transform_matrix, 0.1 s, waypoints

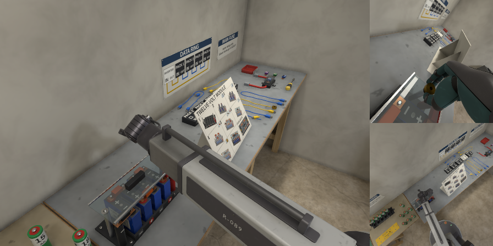R 637 -241 153, 0 1 -100, 7 -100 -1, 21, tips 15 29 122, 24 65 122, 6 66 122, -8 29 64, -17 31 57. Base. Camera 177 283 762, 46 -70 -55, -83 -55 0
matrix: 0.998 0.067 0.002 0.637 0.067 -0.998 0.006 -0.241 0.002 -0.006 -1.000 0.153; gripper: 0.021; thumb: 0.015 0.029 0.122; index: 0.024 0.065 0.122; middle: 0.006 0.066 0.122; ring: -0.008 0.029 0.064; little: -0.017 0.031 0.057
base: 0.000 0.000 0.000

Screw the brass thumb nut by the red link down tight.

matrix: 0.923 -0.385 0.002 0.638 -0.385 -0.923 -0.004 -0.242 0.003 0.003 -1.000 0.155; gripper: 0.006; thumb: 0.018 0.053 0.113; index: 0.022 0.055 0.120; middle: 0.006 0.055 0.118; ring: -0.009 0.029 0.063
